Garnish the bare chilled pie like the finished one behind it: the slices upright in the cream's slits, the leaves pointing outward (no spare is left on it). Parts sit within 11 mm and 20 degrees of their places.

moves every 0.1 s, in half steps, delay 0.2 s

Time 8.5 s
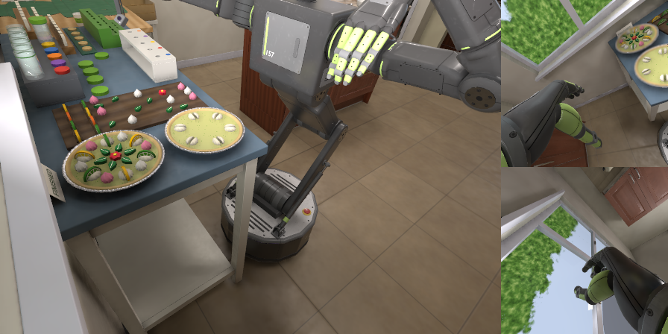C542 R409528404436493424576481438020t515522624i515571625m506544574r490540566l479539560e426549531 L553549377500600500569500573096t515512623i521394624m504394625r487393622l472396602e624550372

R497522514529518449500e499492486
R496520522530518461500e499492488
R493520529529518467500e499494490
R491528535531518467500
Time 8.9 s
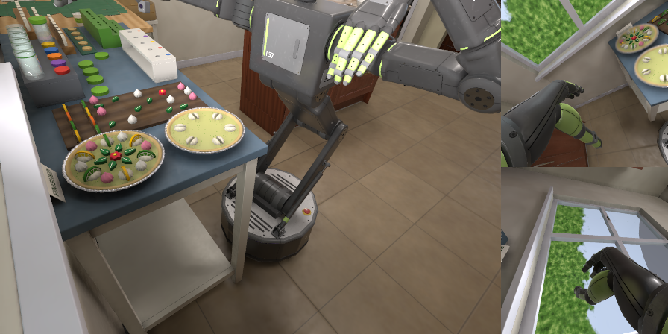C542 R408538406437541434551458425020t515522624i515571625m506544574r490540566l479539560e425549528 L553549377500600500569500573096t515512623i521394624m504394625r487393622l472396602e624550372

R490538543533518463500
R489546551534518459500
R489552555534520457500
R496552559532518455500
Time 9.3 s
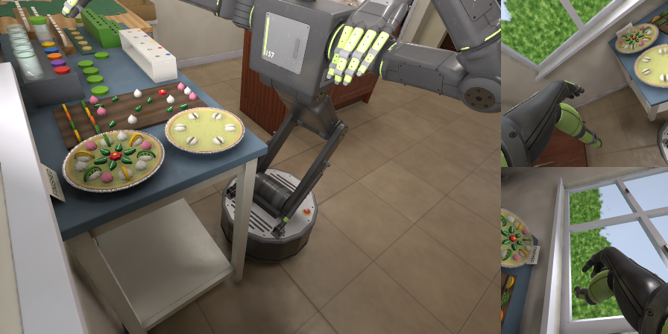C542 R407545414445571455529466411020t515522624i515571625m506544574r490540566l479539560e425547527 L553549377500600500569500573096t515512623i521394624m504394625r487393622l472396602e624549372

R500548558528516455500
R503540556526514459500e503496512
R507532550523512464500e503496512
R508524543519510470500e503496510
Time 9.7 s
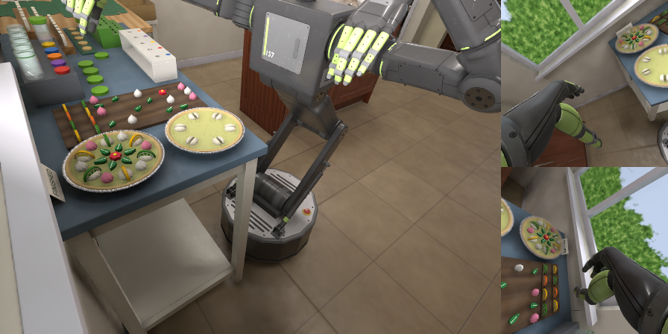C542 R406558427470593480507481402020t515522624i515571625m506544574r490540566l479539560e426547529 L553549377500600500569500573096t515512623i521394624m504394625r487393622l472396602e624549372

R507518535516508474500
R507512527512504481500
R506508522509502485500
R505504514505502491500
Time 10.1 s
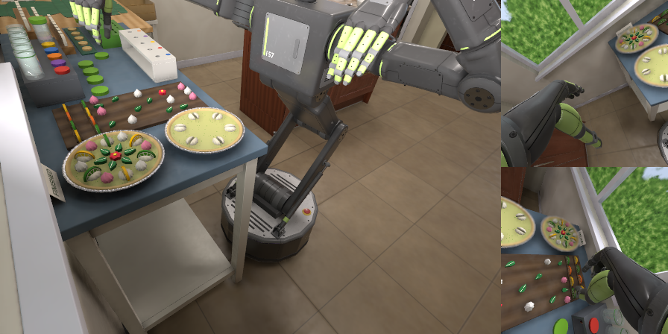C542 R409565437492600496496495400020t515522624i515571625m506544574r490540566l479539560e426546532 L553549377500600500569500573096t515512623i521394624m504394625r487393622l472396602e624550372

hold
hold
R488518499501500506500
R474542498501500512500
